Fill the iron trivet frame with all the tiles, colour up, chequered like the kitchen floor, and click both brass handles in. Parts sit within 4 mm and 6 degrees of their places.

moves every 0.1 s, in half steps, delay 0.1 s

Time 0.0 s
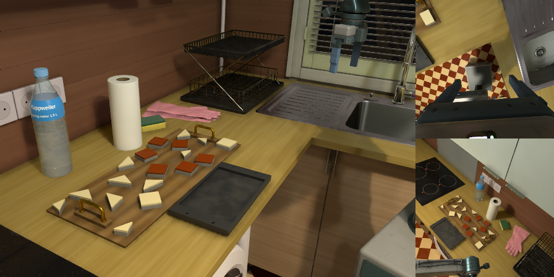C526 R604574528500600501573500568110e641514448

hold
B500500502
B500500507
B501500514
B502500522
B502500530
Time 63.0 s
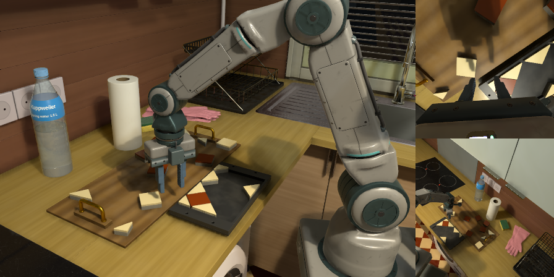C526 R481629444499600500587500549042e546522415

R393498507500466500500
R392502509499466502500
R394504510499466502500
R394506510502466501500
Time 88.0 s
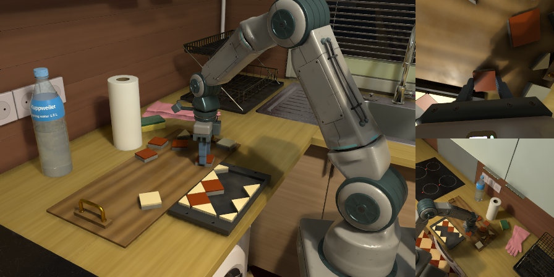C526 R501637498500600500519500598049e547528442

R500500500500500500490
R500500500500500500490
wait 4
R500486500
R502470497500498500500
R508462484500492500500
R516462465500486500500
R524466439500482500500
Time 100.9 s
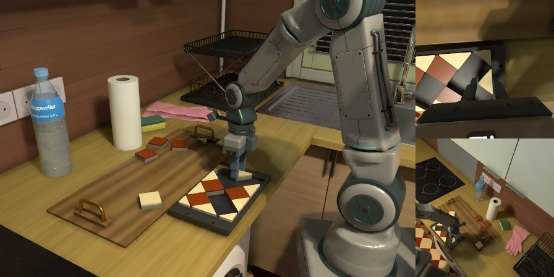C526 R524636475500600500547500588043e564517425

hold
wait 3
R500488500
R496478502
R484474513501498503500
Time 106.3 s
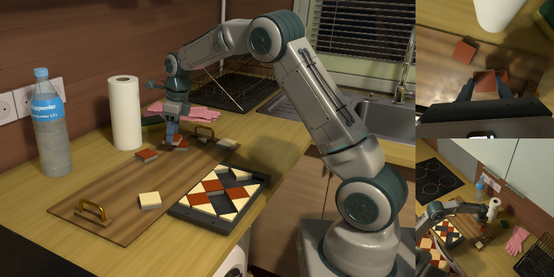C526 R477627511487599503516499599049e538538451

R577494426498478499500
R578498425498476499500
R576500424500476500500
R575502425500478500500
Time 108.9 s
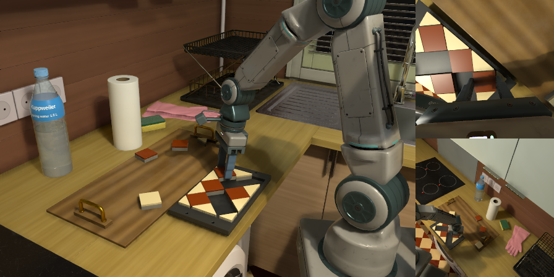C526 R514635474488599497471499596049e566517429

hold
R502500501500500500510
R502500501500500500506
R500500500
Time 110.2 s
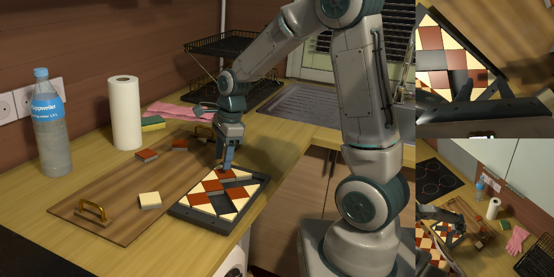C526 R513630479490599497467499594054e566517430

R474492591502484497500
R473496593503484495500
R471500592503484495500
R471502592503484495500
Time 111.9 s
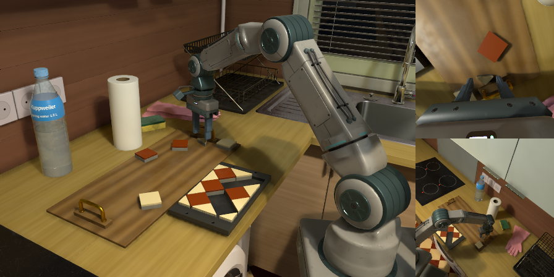C526 R498632529500600500438500578052e546541462

R500526500
R501518498500498500500
R501510498
R500504500
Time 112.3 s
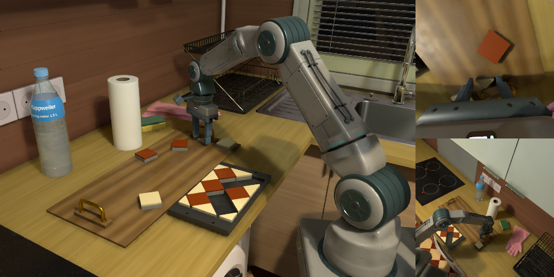C526 R498636529500600500437500578052e544542463

hold
R500500500500500500460
R500500500500500500460
R500500500500500500460
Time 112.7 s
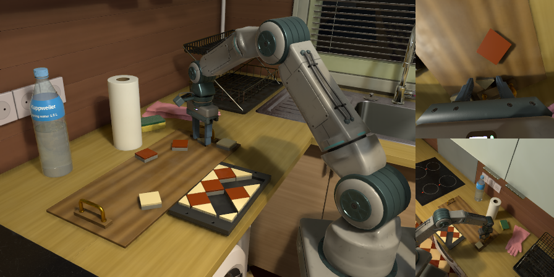C526 R498637529500600500437500578051e544542463

R500500500500500500490
R500500500500500500490
R500500500500500500490
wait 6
R500492500
R500484500
R500472500
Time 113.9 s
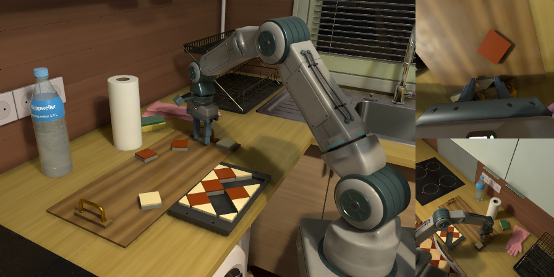C526 R498636529500600500437500578043e544542463

R502468497500502500500
R511468481500504500500
R522470464500508500500
R538476441500512500500
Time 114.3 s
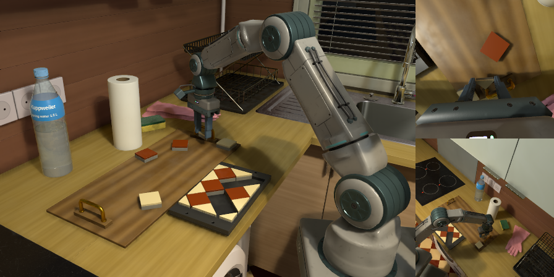C526 R499630528500600500438500579043e546539461

R548482426500514500500
R553486415500512500500
R554490413500512500500
R554494413498514499500
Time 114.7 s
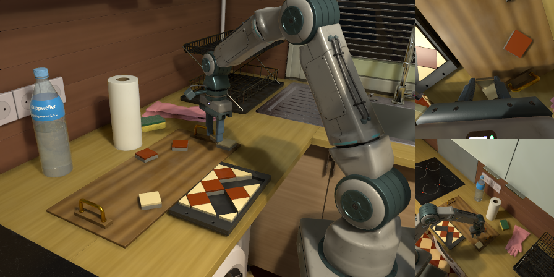C526 R508626513499600501445499584043e553528449

R553496415498514499500
R553498415499514497500
R554500413501512498500
R556504414500512500500
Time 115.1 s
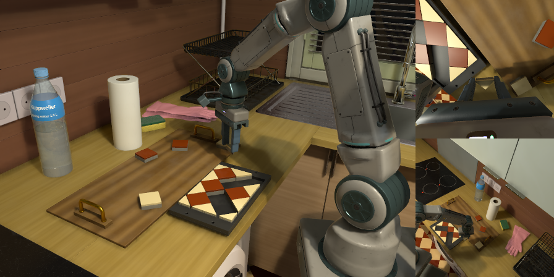C526 R521626493500600501455499589043e563519435

R555506416498514499500
R552512417498514499500
R548514422498514499500
R538516441500512500500
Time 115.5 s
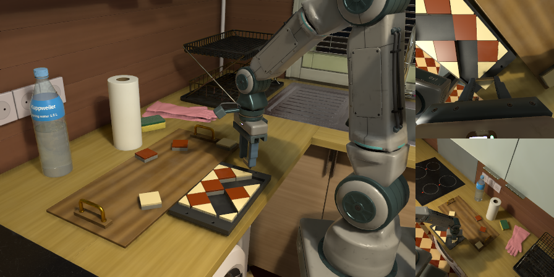C526 R531627477500600501463499593043e574514423

R524516461500510500500
R512512479498508499500
R506506492
R501502498
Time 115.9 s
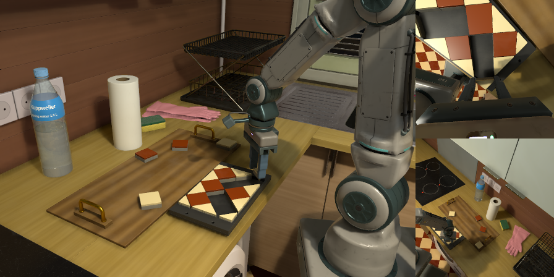C526 R537631468500600501471499596043e579513417

hold
hold
R499504502
R499508502
R498516499
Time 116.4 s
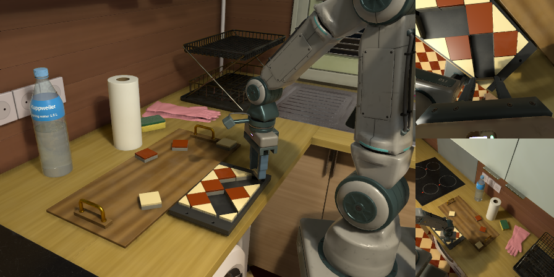C526 R537631468500600500471500596043e578513418

R501522498
R504518501
R505508503
R503502502
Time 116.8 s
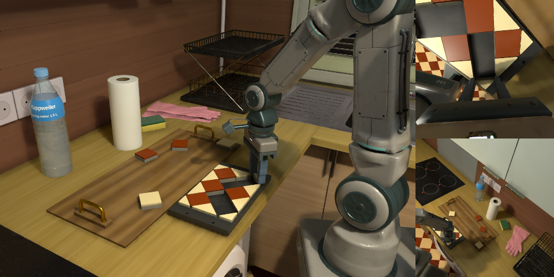C526 R537635468500600500471500596043e576514420

R502500501
hold
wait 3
R500500500500500500510
R500500500500500500507
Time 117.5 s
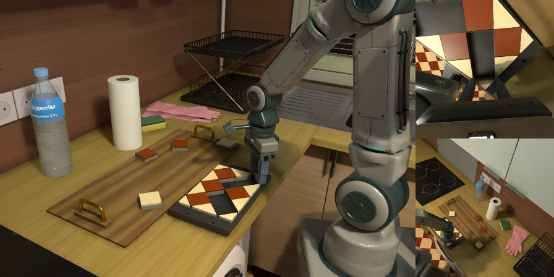C526 R537635468500600500471500596043e576514420

hold
hold
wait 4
R500490500
R499478502
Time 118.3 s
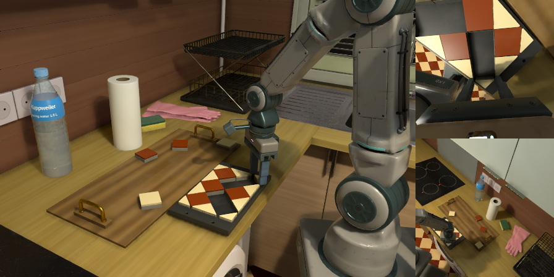C526 R537635468500600500471500596050e576514420

R485474514502502501500
R467480531500506500508
R447486549500508500500
R434488562500508500500
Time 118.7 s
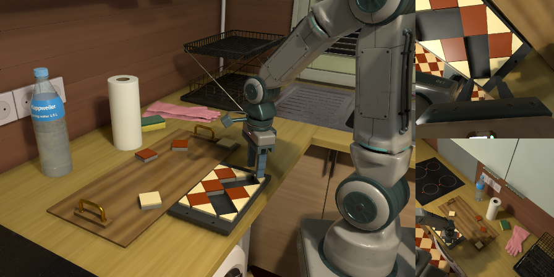C526 R534630471500600501473499596057e576514420

R431490567500508500500
R428494570500510500500
R428498570500510500500
R428498567499508502500
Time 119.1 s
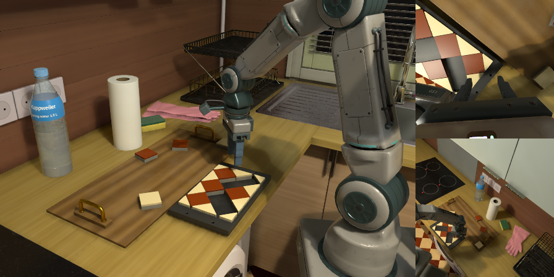C526 R520628485500600500479500598058e565517430

R428500567501508503500
R430500568502510501500
R430502568502510501500
R428504567500510500500
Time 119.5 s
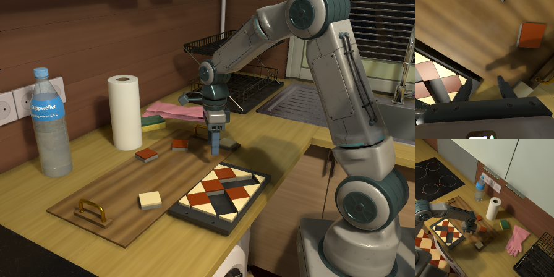C526 R505628499500600500485500599058e553524441

R428506570500510500500
R430508568502508501500
R437510561502508501500
R445510552502510501500
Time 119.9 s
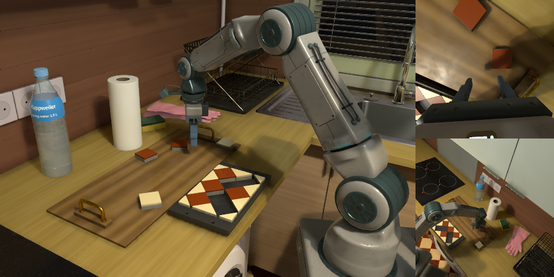C526 R490629513500600500492500600058e542535451

R459512540502510501500
R473512525502506501500
R488506511500504500500
hold
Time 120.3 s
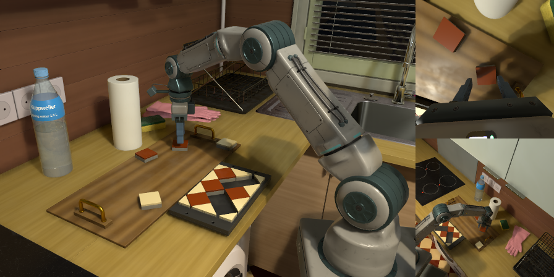C526 R481632522500600501498499600058e535545458

hold
hold
R502514501
R501526503
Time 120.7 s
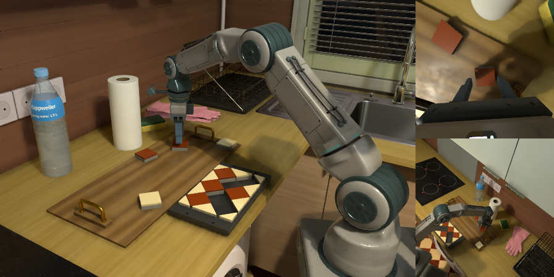C526 R480632522500600500499500600058e534546458

R502526501
R500518500
hold
R500504500
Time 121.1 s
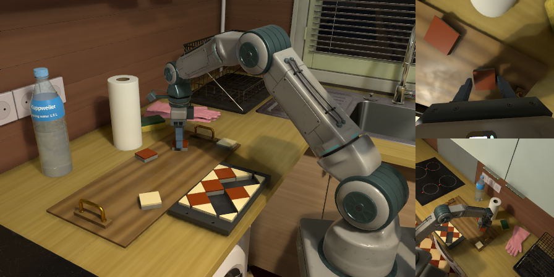C526 R480636522500600500499500600058e533547459

hold
R500500500500500500460
R500500500500500500460
R500500500500500500490
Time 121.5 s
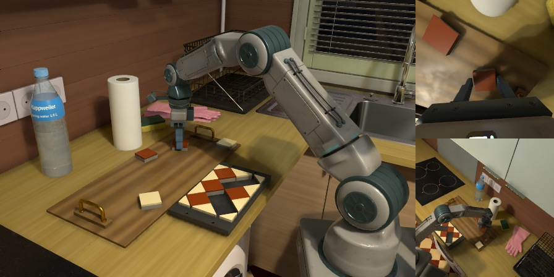C526 R480637522500600500499500600049e533547459

R500500500500500500490
R500500500500500500490
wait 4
R500486500
R502470497
R513462485500498500500
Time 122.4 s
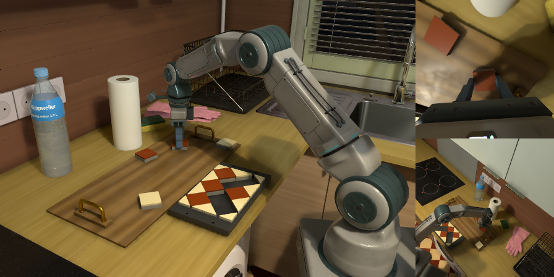C526 R480635522500600500499500600049e533547459

R529466469500494500500
R545470448500490500500
R558474433500490500500
R567480422500490500500
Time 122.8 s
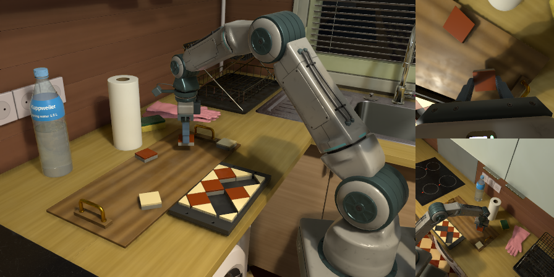C526 R487629514500600501494499600049e539539454

R571486420500490500500
R572490419498490499500
R572494419498490499500
R572498419498490499500
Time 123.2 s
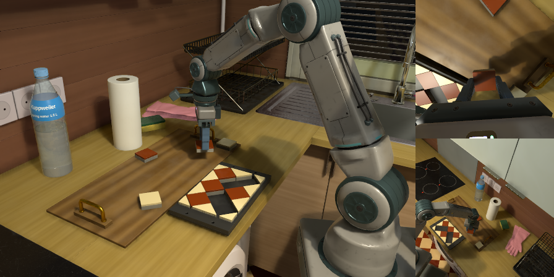C526 R502626498499600501487499599049e551526441

R572500419500490500500
R569502419500490500500
R569504419498490499500
R567510422498490499500
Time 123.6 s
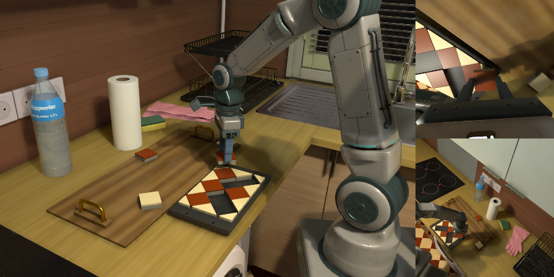C526 R517627481499600501480499598049e564517429

R563514429498490499500
R549516446500490500500
R534516465500492500500
R517512482498494499500
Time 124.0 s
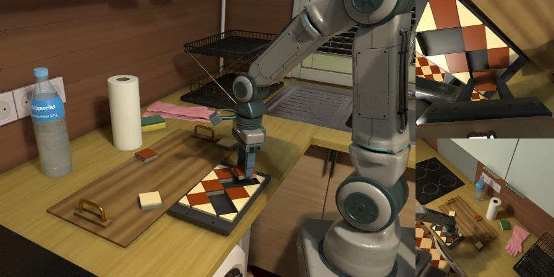C526 R529630468499600501473499596049e575514420

R507506493
R501502498
hold
hold
R500500500
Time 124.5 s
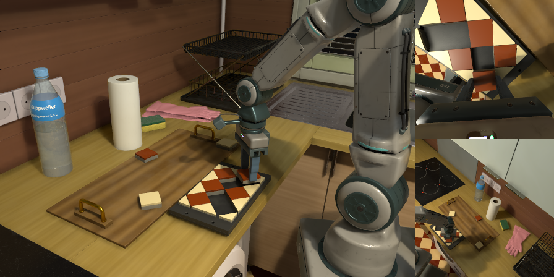C526 R530631466499600500471500596049e576514419

R500504500
R498506499
R498510499
R500510500
R503512499
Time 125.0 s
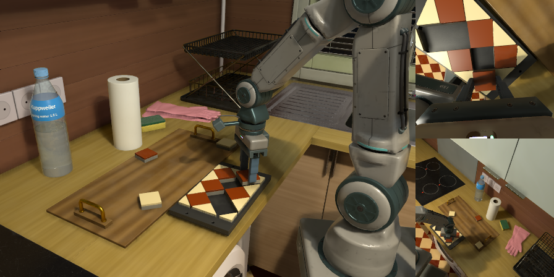C526 R530632466499600500471500596049e575514419

R502510501
R502508501
R502506501
hold
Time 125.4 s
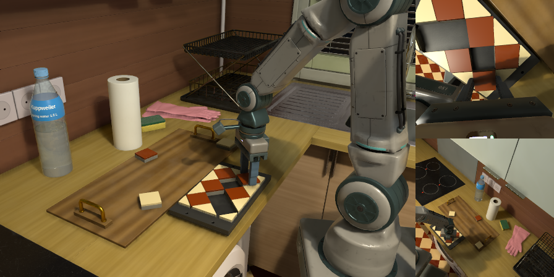C526 R530635466499600500471500596049e574514421

hold
hold
R500500500500500500510
R500500500500500500506
hold
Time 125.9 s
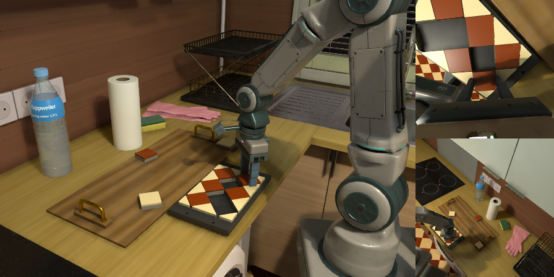C526 R531635466499600500471500596049e574514421

hold
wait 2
R500490500
R499478504500498500500
R497474522500490500500
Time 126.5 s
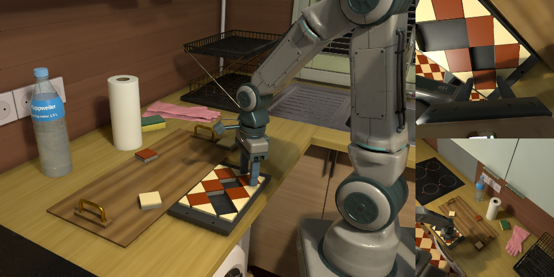C526 R531634466499600500471500596055e574514420

R491478545500482500503
R486484570500476500500
R481488589500472500500
R479492602500470500500
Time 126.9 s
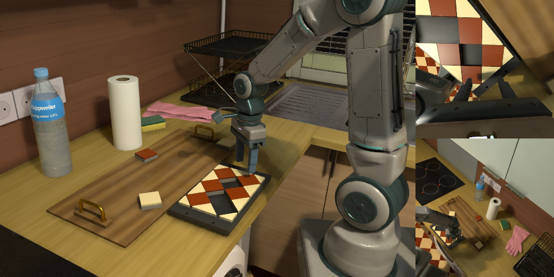C526 R529629477499600500458500591058e573515423

R479494606500470500500
R480498605502470501500
R478500604502468501500
R477504605503468499500
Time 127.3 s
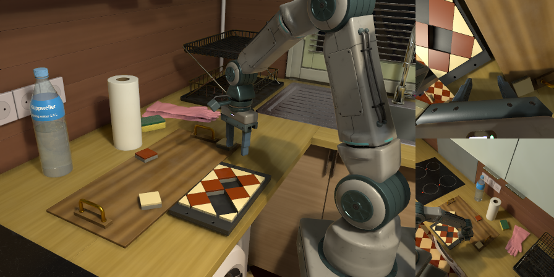C526 R524628499499600500439500579058e564519436

R478508604501470498500
R480510593500470500500
R485512579502470501500
R491512557502474501500
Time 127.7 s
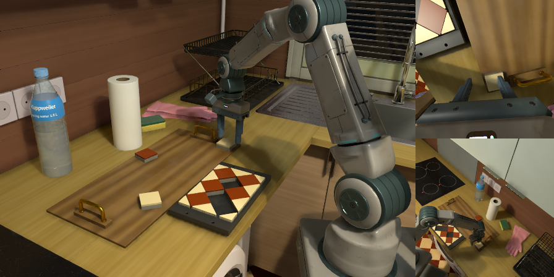C526 R520630519500600500423500563058e557527451

R494512534502478501500
R496508517502486501500
hold
R500500500500500500500
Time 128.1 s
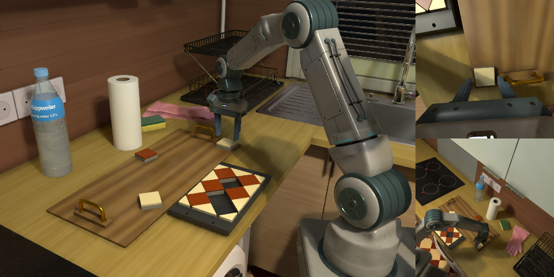C526 R518632526500600501415499552058e556532458

hold
R500500500
R498502499
R500514500
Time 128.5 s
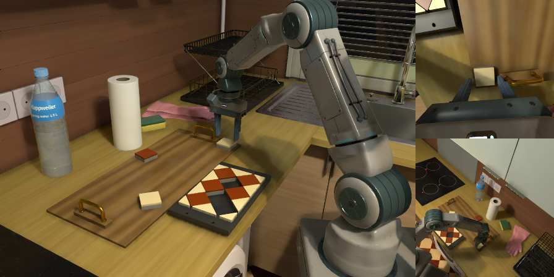C526 R518632526500600501415499552058e556532458

R500524500
R500524500
R500516500
R501510498
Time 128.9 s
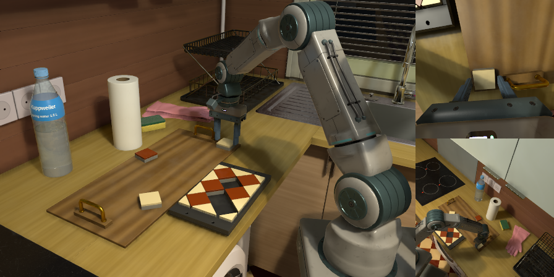C526 R518636526500600501415499552058e555533459

hold
R500502500
R500500500500500500460
R500500500500500500460
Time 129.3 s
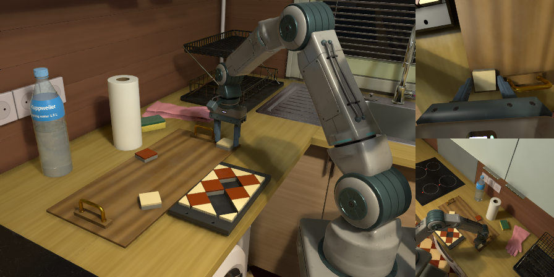C526 R518637526500600501415499552058e555534459

R500500500500500500460
R500500500500500500490
R500500500500500500490
R500500500500500500490
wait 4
R500492500
R500482500
R500472500
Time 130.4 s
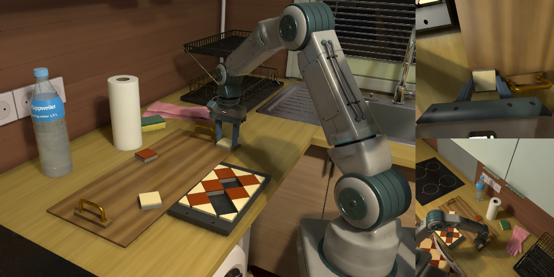C526 R518637526500600501415499552049e555533459

R501468496500502500500
R499466480500510500500
R500468457500518500500
R499474430500524500500
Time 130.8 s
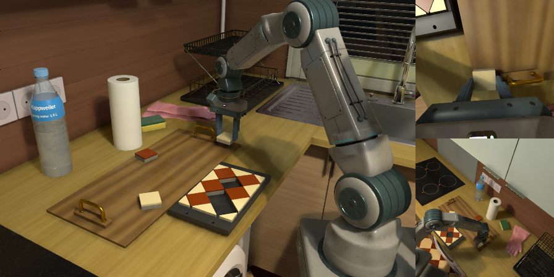C526 R518631525500600501416499555049e556531456

R500480411500528500500
R499486398500528500500
R500492393498528499500
R500496393498530499500
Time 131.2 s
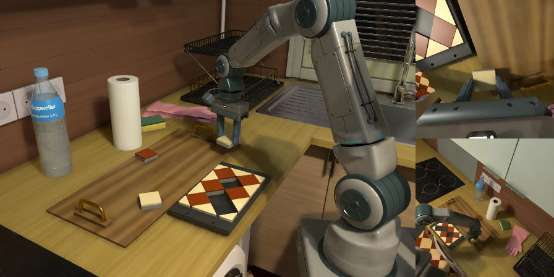C526 R518626507499600501428499570049e560523443

R500498393498530499500
R500502393500528500500
R501506395500528500500
R501510399500530500500
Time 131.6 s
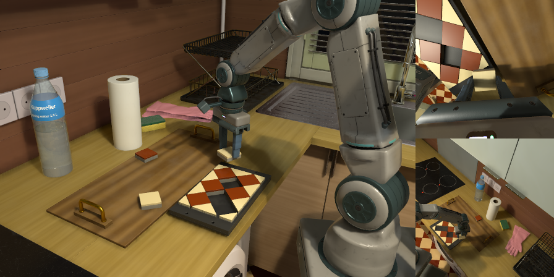C526 R518626485500600501445499583049e565517429

R501514406497530501500
R501518428497528501500
R498518453500524500500
R499512477500516500500
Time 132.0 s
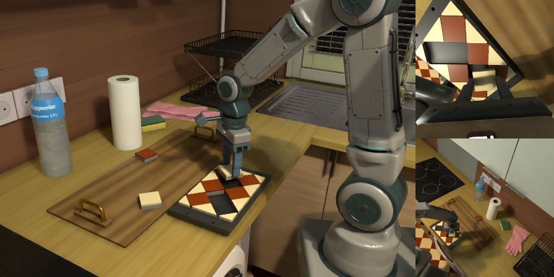C526 R519629466499600500464499593049e570515421

R500506490500508500500
hold
R500500500
hold
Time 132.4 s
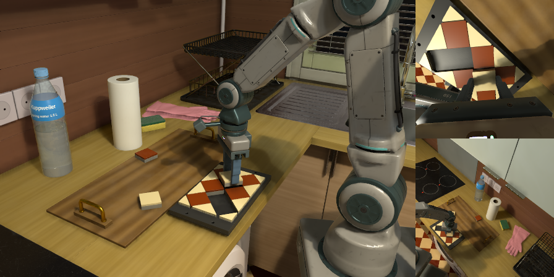C526 R518631462499600501471499596049e570515420

hold
R500500500
R500504500
R500506500500498500500
R500510500
R500510500
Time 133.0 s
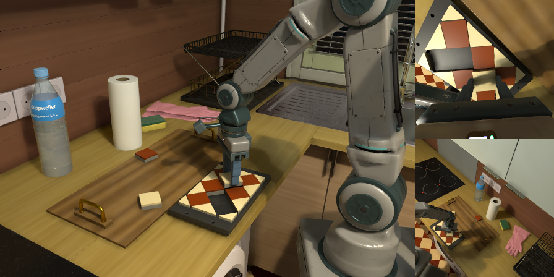C526 R518632462499600501470499595049e570515421

R501510498
R501510498
R500510500
hold
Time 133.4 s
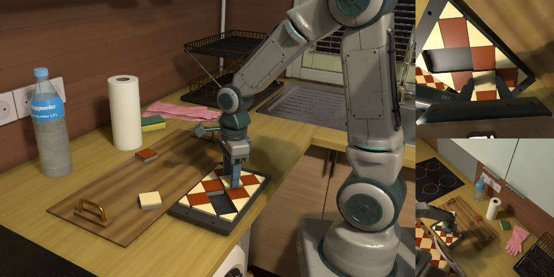C526 R519634462499600501470499595049e569515422

hold
hold
R500500500500500500510
R500500500498500499506
hold
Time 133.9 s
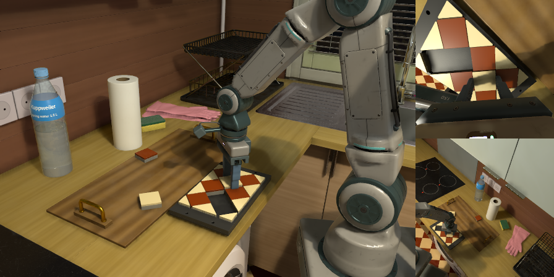C526 R518635462499600501470499595054e568515422

R500500500500500500500
hold
hold
R500490500
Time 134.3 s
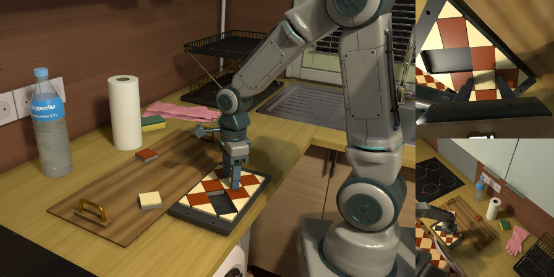C526 R518635462500600500470500595055e568515422

R498480503
R482476512500494500500
R460478526500488500503
R438484542500484500500
